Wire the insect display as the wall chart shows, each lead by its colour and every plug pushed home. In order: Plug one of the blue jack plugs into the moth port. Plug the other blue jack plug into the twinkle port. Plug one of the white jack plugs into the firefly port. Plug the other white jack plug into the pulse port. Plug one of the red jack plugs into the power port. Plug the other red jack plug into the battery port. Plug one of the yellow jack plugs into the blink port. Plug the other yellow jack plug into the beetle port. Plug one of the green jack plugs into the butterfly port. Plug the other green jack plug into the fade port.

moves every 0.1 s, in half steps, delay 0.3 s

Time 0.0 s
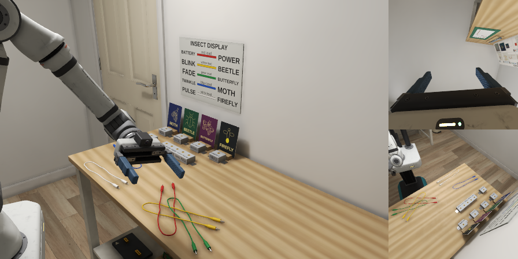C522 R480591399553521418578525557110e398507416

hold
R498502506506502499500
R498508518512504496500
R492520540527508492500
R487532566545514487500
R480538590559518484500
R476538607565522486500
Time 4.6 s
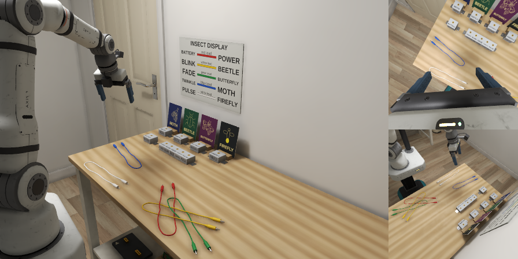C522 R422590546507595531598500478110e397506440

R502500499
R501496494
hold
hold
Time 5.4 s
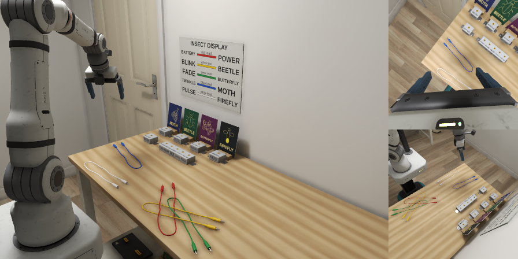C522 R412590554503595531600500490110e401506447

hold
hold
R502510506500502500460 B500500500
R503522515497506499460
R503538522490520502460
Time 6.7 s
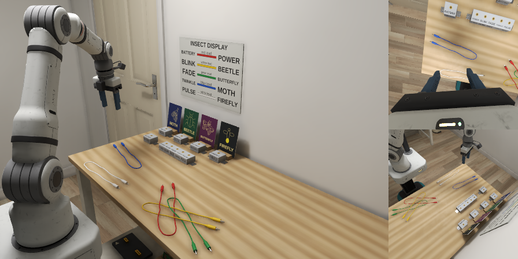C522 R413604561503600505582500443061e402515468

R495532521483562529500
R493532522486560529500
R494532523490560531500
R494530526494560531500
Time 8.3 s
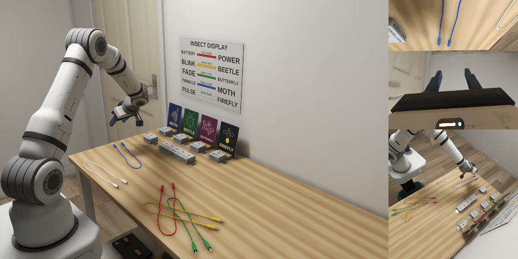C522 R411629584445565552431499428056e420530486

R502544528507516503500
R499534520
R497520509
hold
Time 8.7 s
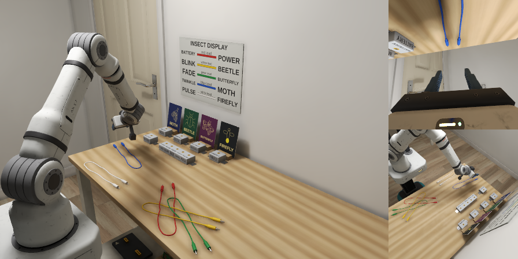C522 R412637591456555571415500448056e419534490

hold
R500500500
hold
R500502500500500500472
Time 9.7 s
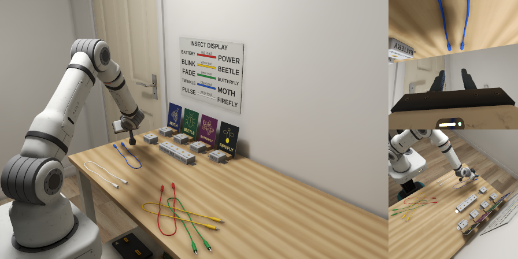C522 R412643594457555572414500449036e420539495

R498552511
R498540508500500500473
R499524503
R498510501
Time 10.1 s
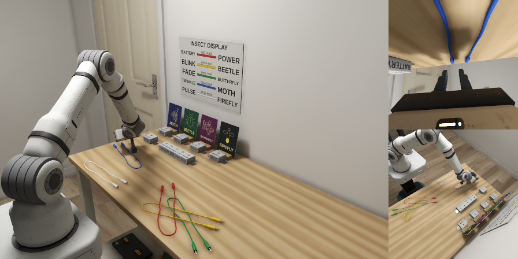C522 R411656598457554572414501449028e421549502

hold
R500502500
hold
hold
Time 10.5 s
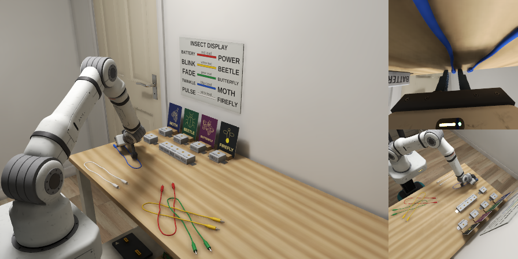C522 R411662599457554572414501449018e421554504

hold
R500490500
R500474500
R500456500496498498500
R501448497492494496500
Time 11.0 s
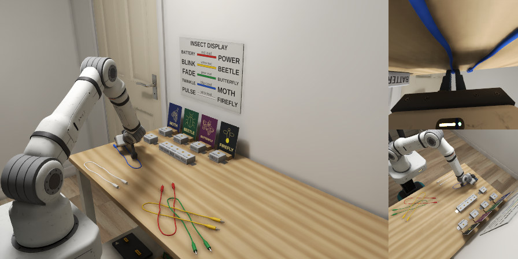C522 R411662599457554572414501449010e421554505

R502450499484488491500
R503460498478484486500
R506470498475480481500
R509474499474480479500
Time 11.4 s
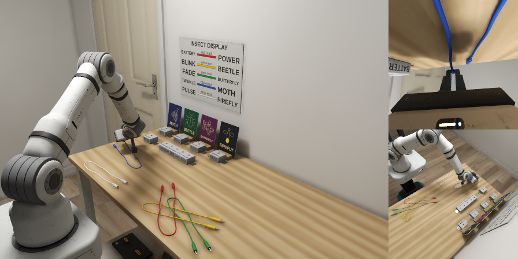C522 R411654599457557570415501447010e420548501

R512478499472476478500
R513478501472472473500
R517480500470466470500
R523480501470462467500
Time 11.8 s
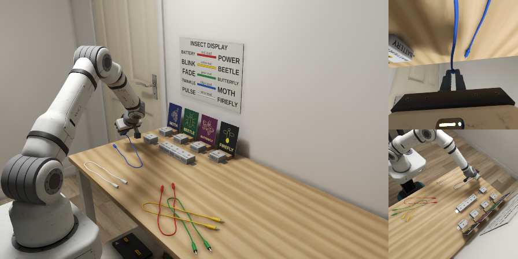C522 R412647599456572554422501437010e419544499

R532480504472460463500
R536480509473458458500
R538482513476456455500
R542486515480456453500
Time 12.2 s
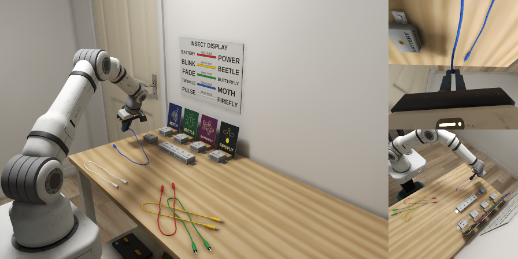C522 R416643599463589528439500421010e417548502

R543488516483456451500
R544490521487454450500
R545492523490454451500
R547494526494454449500
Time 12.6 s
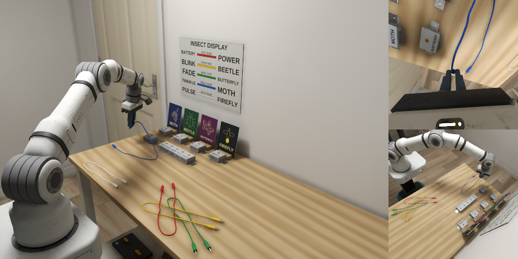C522 R424639602487599505466500406010e414560509

R547492529498454448500
R546494531504452449500
R547494536508448458500
R546494539509444467500
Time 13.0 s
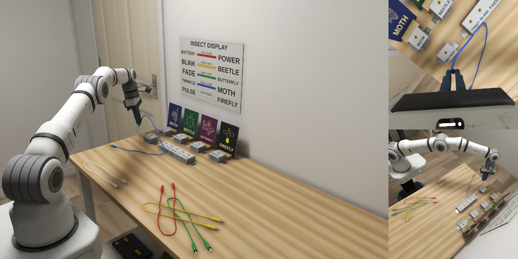C522 R433637606522598499496500400010e409572515

R547496543508440480500
R547500543505436489500
R546504546502432496500
R546506546500432500500
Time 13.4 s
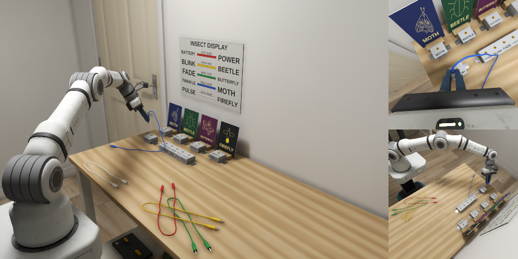C522 R443636613548587515531499405010e406567513

R546512546501434502500
R546520546501440502500
R543532541503456501500
R533540533501474502500
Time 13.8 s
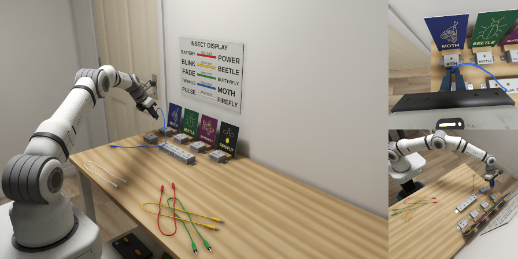C522 R452636623540584537570498429010e413565512

R519540521500488500500
R510534510
R503520505
R501510502
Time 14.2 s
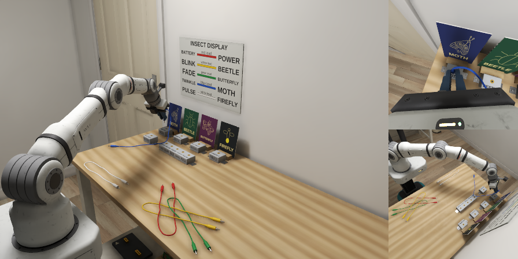C522 R461642631525584547589499454010e422578514

hold
R497502499
hold
hold
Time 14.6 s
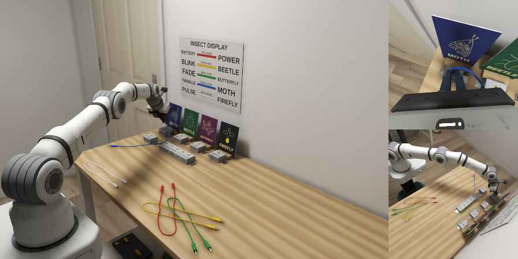C522 R462647632524584548590499456010e423585515

hold
hold
hold
R502506499
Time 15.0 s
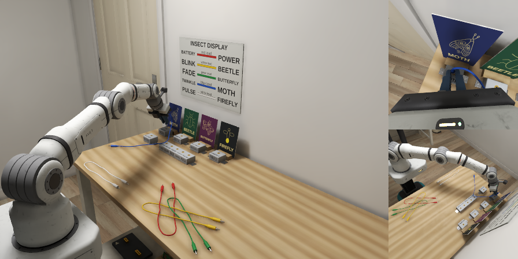C522 R462647632524584548590499456010e423585515

R502514499
R500518500
R500514500
R500510500
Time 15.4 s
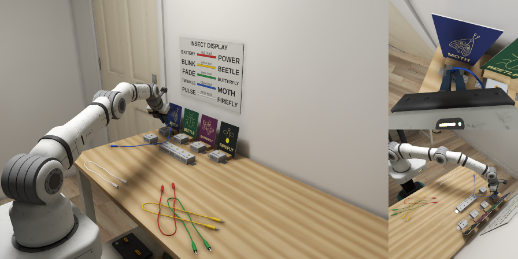C522 R462647632524584548590499456010e423585515

R500508500
R500508500
R502506499500500500500
hold
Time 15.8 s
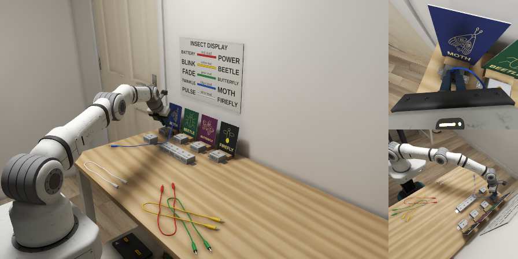C522 R462650632524584548590499456010e423586516

hold
R502512499
R502522499
R500538500
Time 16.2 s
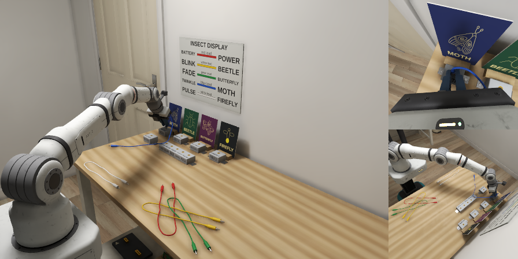C522 R462651632524584548590500456010e423586516

R500546500
R502546499
R501532497
R501514497
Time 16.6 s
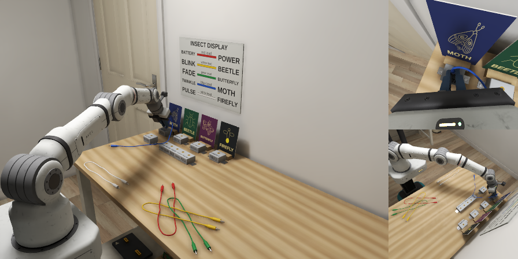C522 R462652632524584549590500456010e423587516

R501498497
R501496497
hold
hold
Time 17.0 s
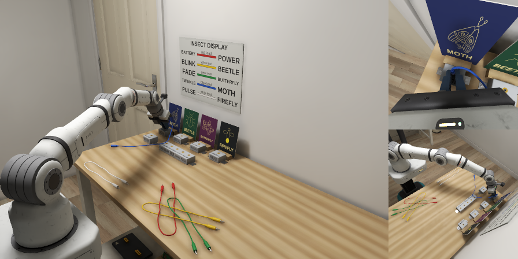C522 R462654633525583550590500456010e423588516

R499498498500500500500
hold
hold
hold
R499498498500500500514
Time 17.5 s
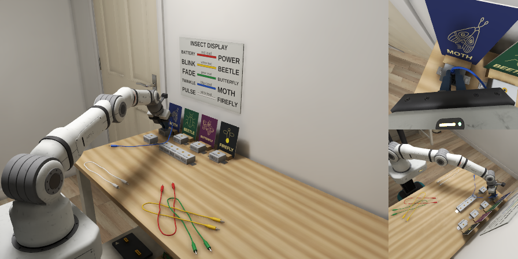C522 R462654633524584549590500456010e423588516

R501498497
hold
hold
hold
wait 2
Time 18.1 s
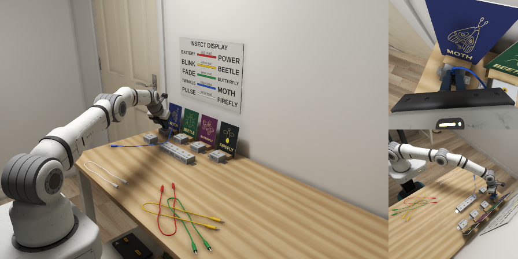C522 R462654633524584549590500456010e423588516

R499498498
hold
hold
R500498500
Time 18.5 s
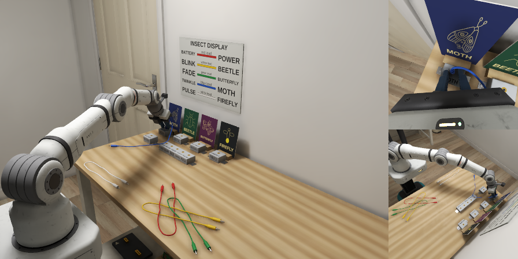C522 R462654632524584549590500456024e424587516

hold
hold
R498492497
R496480491
R488458479500502500500
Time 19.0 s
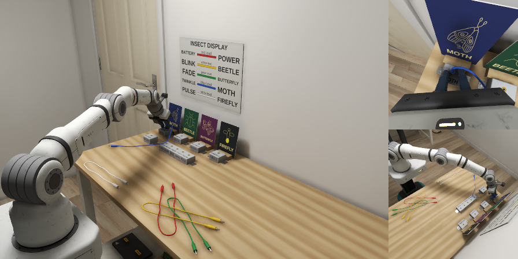C522 R462654632524584549590500456024e423587516

R477442467500506500500
R464430452498520501500
R453430440498536501532
R446436433495548503500
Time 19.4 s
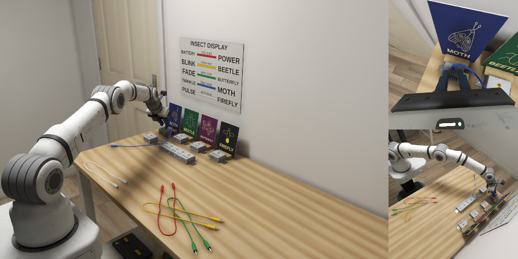C522 R461649630525584548589500455024e423580514

R443446432490554507500
R448460439479552519500
R451472446471544535500
R450480452467536547500
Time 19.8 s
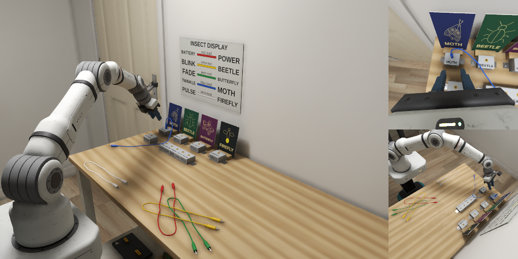C522 R451635618535585539575500434040e415558508

R449482455466532553500
R446484457468530556500
R445486460472530558500
R444490461476530560500
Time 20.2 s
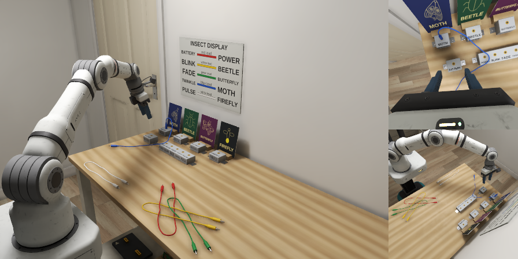C522 R441629607520597513552501414056e412557508

R443494464479530561500
R443502467483530563500
R442508472486530563500
R445514477490530563500
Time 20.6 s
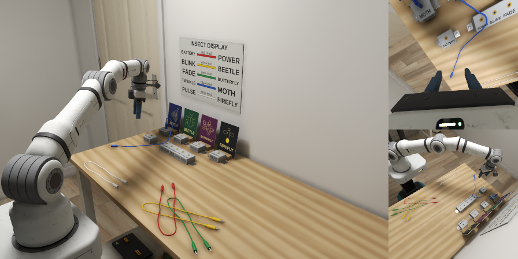C522 R429626599482598495532501405056e418566511

R448524485493528563500
R454534490496526564500
R459542497498522560500
R467550501500516542500
